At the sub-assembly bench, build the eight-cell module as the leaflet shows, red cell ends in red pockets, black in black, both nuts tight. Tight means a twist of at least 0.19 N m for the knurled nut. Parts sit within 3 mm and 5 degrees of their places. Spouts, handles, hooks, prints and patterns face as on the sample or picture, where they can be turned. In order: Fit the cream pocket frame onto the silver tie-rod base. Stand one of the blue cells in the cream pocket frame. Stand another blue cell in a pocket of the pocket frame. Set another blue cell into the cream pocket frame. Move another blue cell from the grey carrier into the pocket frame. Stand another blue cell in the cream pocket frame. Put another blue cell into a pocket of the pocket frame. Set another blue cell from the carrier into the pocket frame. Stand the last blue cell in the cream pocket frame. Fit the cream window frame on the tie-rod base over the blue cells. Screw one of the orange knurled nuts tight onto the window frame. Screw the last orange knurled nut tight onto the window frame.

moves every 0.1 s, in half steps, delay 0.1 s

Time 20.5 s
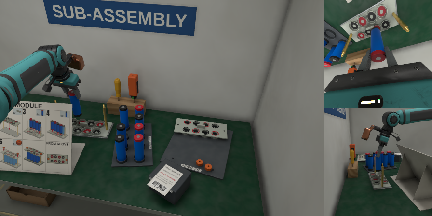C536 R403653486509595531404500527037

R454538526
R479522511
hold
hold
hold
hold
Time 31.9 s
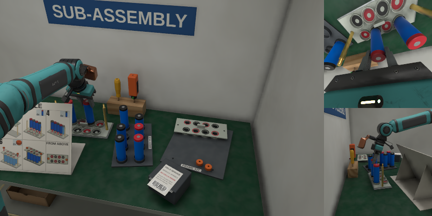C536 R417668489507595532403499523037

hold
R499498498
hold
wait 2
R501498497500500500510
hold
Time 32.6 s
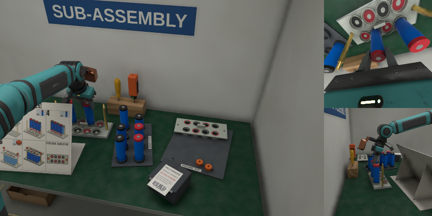C536 R417670489507595532403500523037

hold
hold
R500494500500502500500
R502468499500504500500
R506440498500510500507
R523416494500522500500
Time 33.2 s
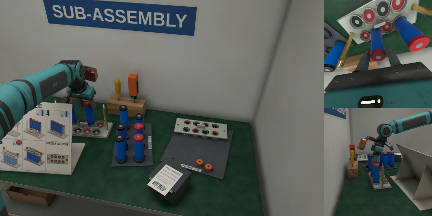C536 R417668489508595531403500524049

R546412491500534500500
R570422489500542500500
R587438488500546500500
R599454486500548500500
R604466484500548500500
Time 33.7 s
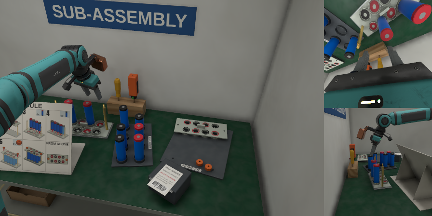C536 R428653487515595529412499547054

R609480480499548498500
R609490480499548498500
R607506481499546498500
R602522483499544498500
R584540486499530498500
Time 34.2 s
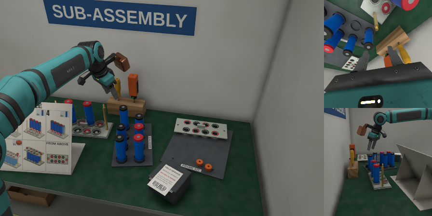C536 R450650484523595522432499573054

R564552489
R537542492
R517526494
hold
hold
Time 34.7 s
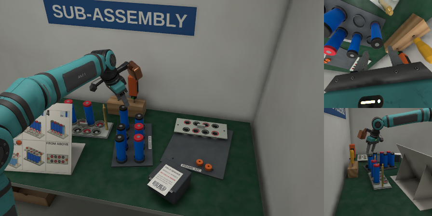C536 R460658483526595520440500580054

hold
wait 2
R499526498
R499554498
R499572498500502500500
R499568498
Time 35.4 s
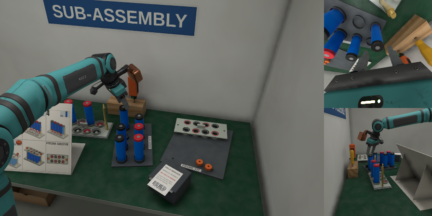C536 R460663483526595519440500580054

R499544498
hold
hold
R499498498500500500460
R499498498500500500460
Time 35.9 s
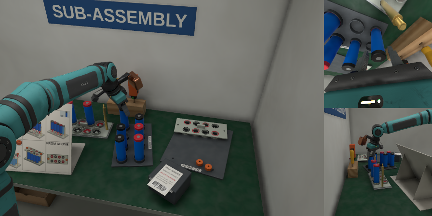C536 R460671483526595519440500580054

R499498498500500500460
R499498498500500500490
R499498498500500500490
R499498498500500500490
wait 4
R497470499
R494442500
R478406510503504501500
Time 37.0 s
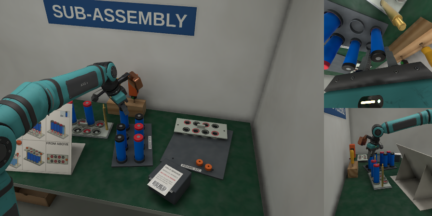C536 R460671483526595519440501580038

R457386517502508499500
R433382527500510500500
R414388533500512500500
R401396533500512500500
R393402528500512500500
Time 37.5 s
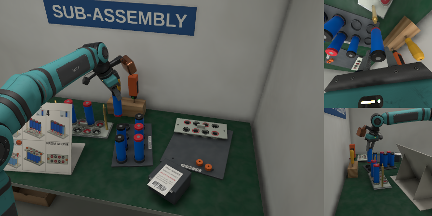C536 R451651487527595518444500583038

R386408518500512500500
R379418509501512502500
R372434503501512502500
R368454498500512500500
R380484496500510500500
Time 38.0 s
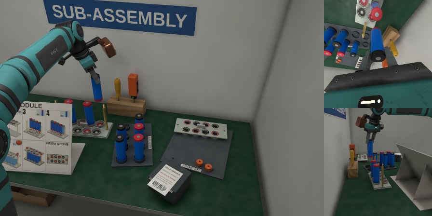C536 R429634491528595516452500588038

R399506494500508500500
R437514494
R467510496
R491502497
hold
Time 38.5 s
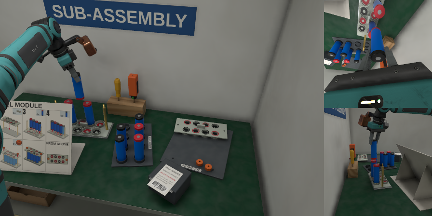C536 R410633490530595514456500590038

hold
hold
R489522493500510500500
R478552491500518500500
R476592491500518500500
R485618494
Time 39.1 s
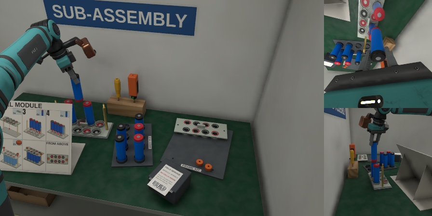C536 R409637490530595513460500592038

R496628495498504501500
R501624496
R501602496
R501578496
R501554497
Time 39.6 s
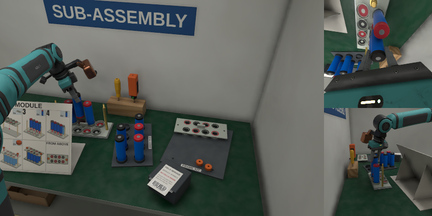C536 R407661489530595511464501593038

R501536497
R501522497
hold
hold
hold
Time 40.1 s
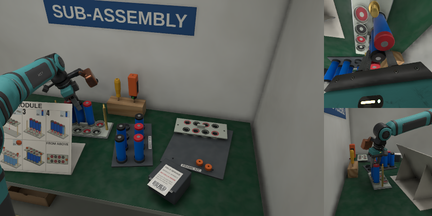C536 R407670489530595511464501593038

hold
R501498497500500500510
hold
hold
hold
R501480497
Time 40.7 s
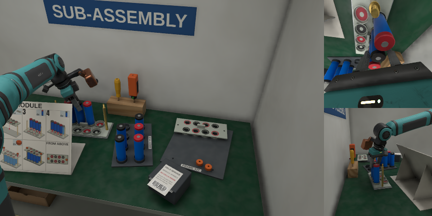C536 R407670489531595511464501593048

R503448497500498500500
R520420485500494500506
R545406466500490500500
R574414443501486502500
R595430430503484501500
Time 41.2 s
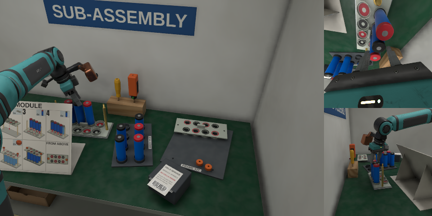C536 R409660488530595511462501592048

R604450421502484499500
R611466416502484499500
R612476414500484500500
R614480413500484500500
R614484413502484499500
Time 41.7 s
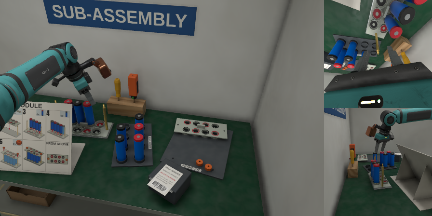C536 R429650473528595516452500588054

R615490415501484497500
R613504415501484497500
R609518417499484498500
R596536428499486498500
R572554444
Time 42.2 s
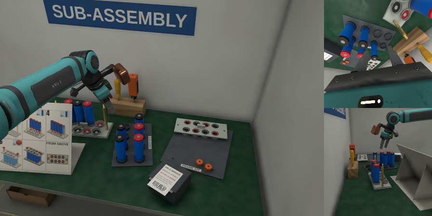C536 R452650456526595519442500581054

R545552464
R521536480
R508516491
hold
hold
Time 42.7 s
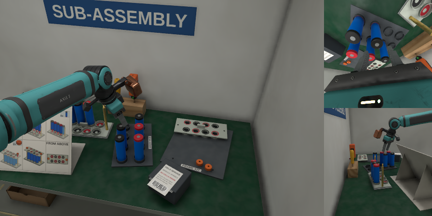C536 R462658449526595520439500579054

R499498498
R499502498
R499528498
R499554498
R497570499
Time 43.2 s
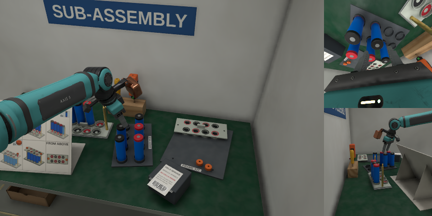C536 R462660449526595520439500579054

R497564499
R497544499
R499522498
hold
R499498498503500501460
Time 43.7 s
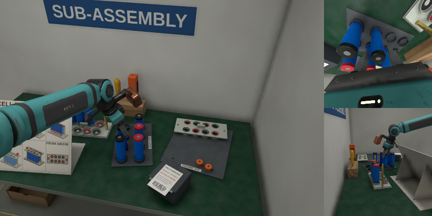C536 R462671449526595520439500579054

R499496498501500502460
R499496498500500500460
R499496498500500500500
hold
hold
hold
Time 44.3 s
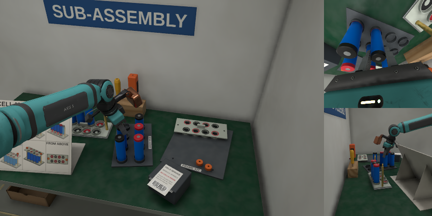C536 R462671449525595520439500579037

hold
R497496499
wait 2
R497470499
R496442501
R480410509500502500500
R462392519500504500500
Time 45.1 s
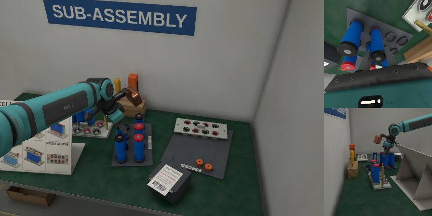C536 R462668449525595520439500579037

R441386532500506500500
R431388545
R425394553500504500500
R424400562500504500500
R424404570502506499500
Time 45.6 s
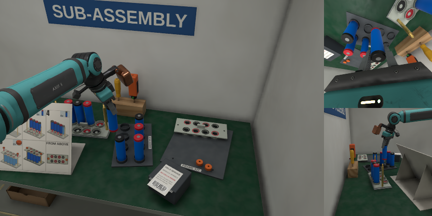C536 R451647456526595519441500581037

R426408576
R430414585502506499500
R434428592
R438462599500506500500
R447500598
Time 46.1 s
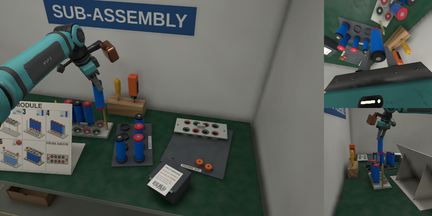C536 R437629471527594518444500583037

R461538579501504502500
R476558553501504502500
R489548525
hold
hold
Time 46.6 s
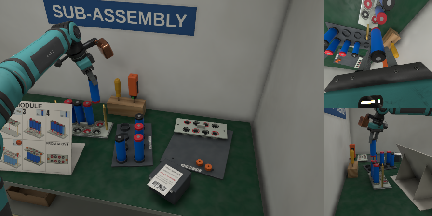C536 R429635486527595517447500585037

hold
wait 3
R501498497
hold
hold
hold
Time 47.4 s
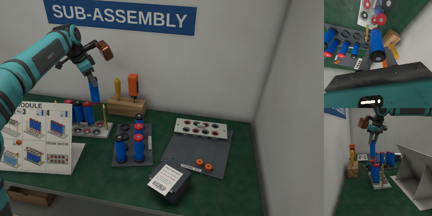C536 R429637487527595517447500585037

hold
R499524498499504498500
R497554499499506498500
R498592501
R500612500500504500500
R499616498
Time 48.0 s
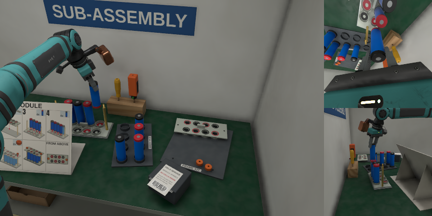C536 R429644487528594516449500586037

R501608496
R499586496
R499564496
R499544498
R501532497
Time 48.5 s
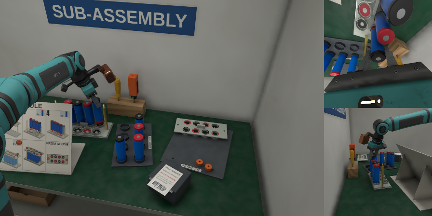C536 R429665487528595516450500586037

R501518497
hold
hold
hold
R499498498500500500510
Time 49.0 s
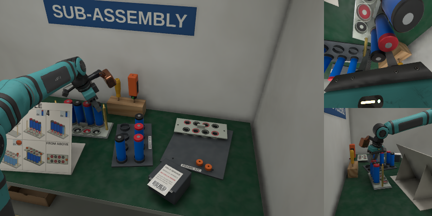C536 R429670487528595516450500586037

hold
hold
hold
R501492497
R501464497500498500500
R504432492500498500507
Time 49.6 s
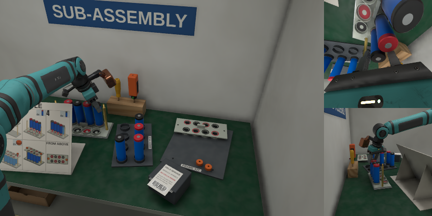C536 R429670487528595516450500586047

R513404475500494500500
R526396451500492500500
R543412420501488502500
R555432401501488502500
R567456387500488500500
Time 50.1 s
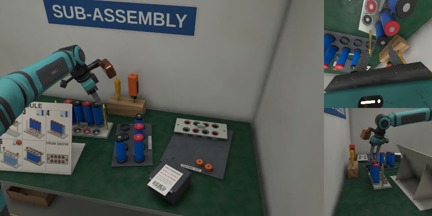C536 R432654481527595517446500584054

R570472381500488500500
R574482380500486500500
R573488378500486500500
R574494380500488500500
R574502380500488500500
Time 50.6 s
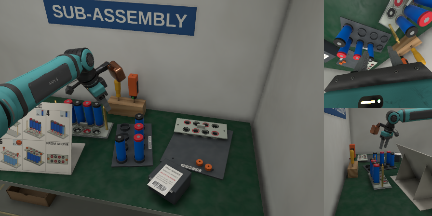C536 R446648458525595520439500579054

R573518385500488500500
R568532390498488501500
R553550413
R538558437
R519546464499500498500
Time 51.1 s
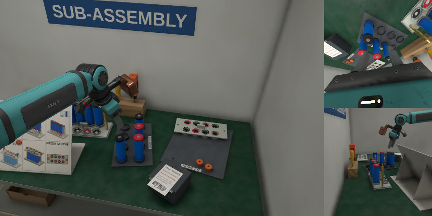C536 R460652436522595522432499574054

R509526482
hold
R499500498
hold
hold
hold
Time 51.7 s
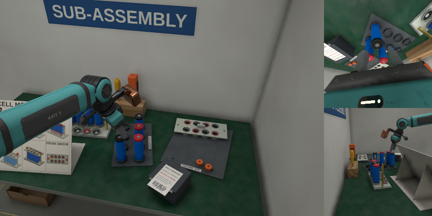C536 R463658432523595521432500574054

hold
R497498499
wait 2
R499528498
R500556500
R500572500
R500566500
R497544497
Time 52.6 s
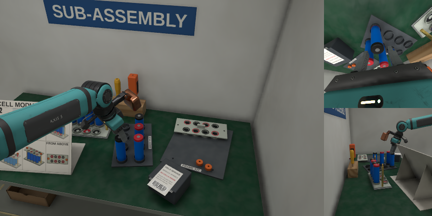C536 R463665432523595521432500573054

hold
hold
R499498498500500500460
R500498500500500500460
R500498500500500500460
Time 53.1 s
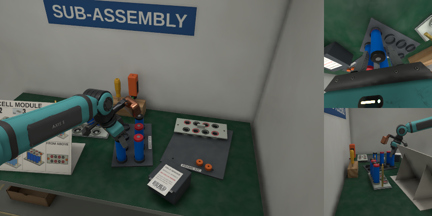C536 R463671432523595521432500573053

R500498500500500500463
hold
hold
R499470498
R492440503
R473410520
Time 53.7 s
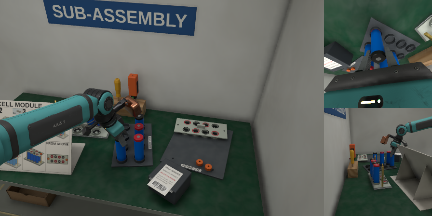C536 R463671432523595521432500573037

R446398541
R421410565
R405426581500502500500
R394444586
R387454591
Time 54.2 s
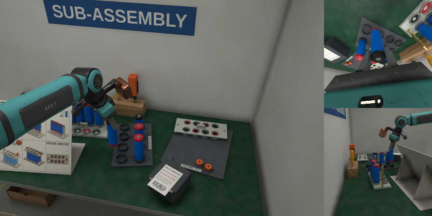C536 R453654441523595521432501574037

R383464592503502501500
R381470591
R380478589501502502500
R377484586500502500500
R373496581500502500500
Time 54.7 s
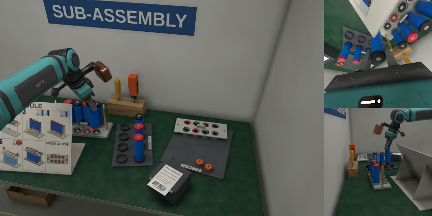C536 R430647459523595521434500575037

R371508575
R371528562500502500500
R376546552
R395560538501502502500
R420564525
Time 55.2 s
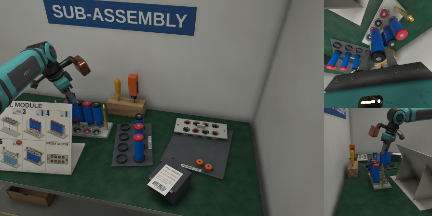C536 R404650474524595520435501576037

R453548512
R478528503
hold
hold
hold
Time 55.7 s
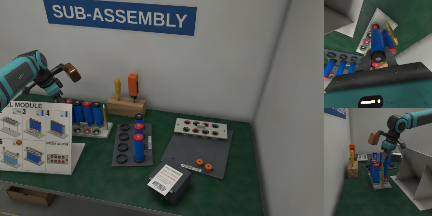C536 R394659477523595520435500576037

hold
hold
hold
R503494497
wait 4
R499516496
R496534495502502499500
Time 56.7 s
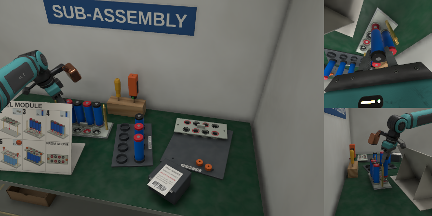C536 R394659477523595520435500576037

R494546496
R497542497
R499532496
R501526497
R501516497
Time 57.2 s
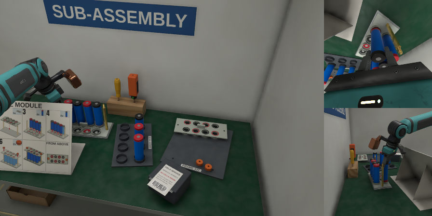C536 R393667477524595521436499577037

hold
hold
hold
R501498497500500500510
hold
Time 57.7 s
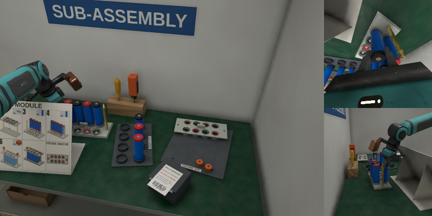C536 R393670477524595521436499577037

hold
hold
R501492497
R503464497
R509432497499498503507
R536408494497498503500
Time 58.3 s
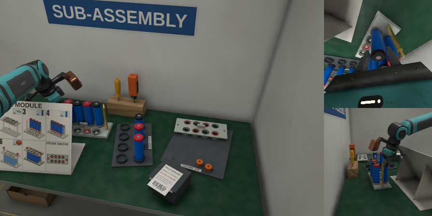C536 R394668477524595521436500577047

R569404492496498506500
R603420486494498506500
R622440480494498508500
R632458472494498506500
R634470465494498506500
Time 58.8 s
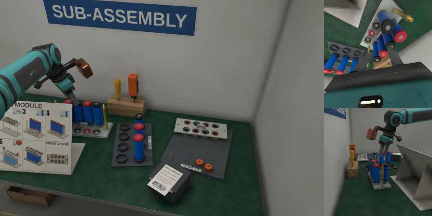C536 R409652475519597517435499576054

R635478455494498506500
R635484448494498506500
R633488443494498506500
R633488443494498506500
R633490444494498506500
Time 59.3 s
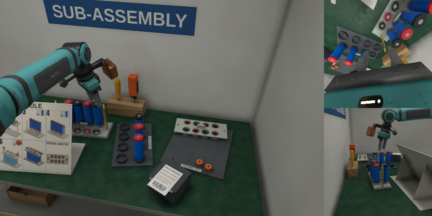C536 R436648466514598513434499575054

R634492446494498506500
R634500446493498504500
R632508447493498504500
R628520448493498504500
R621532451493498504500
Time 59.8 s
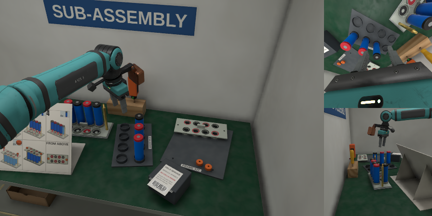C536 R463648456509599509432499574054

R599548460
R568558471
R539548483
hold
hold
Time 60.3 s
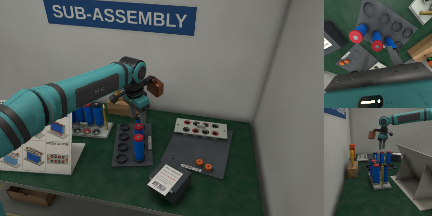C536 R480658449507600506432500573054

hold
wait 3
R496498499
hold
R496498499
hold
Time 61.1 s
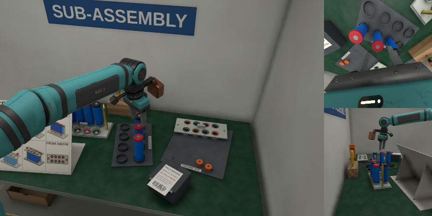C536 R480658449507600506432500573054

hold
R497528499
R497556499
R499572498
R499566498
R499542498
